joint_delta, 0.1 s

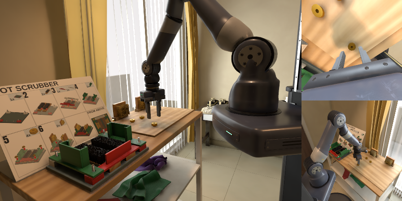R joints 41 47 98 0 35 -159, 372 -274 65, 0 0 -100, -88 -47 0, 44. Torso joints 536. Base. Camera 417 587 314, -4 -98 -20, -100 5 -6

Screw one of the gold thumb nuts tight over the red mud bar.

R500504500500496500500 B500500500
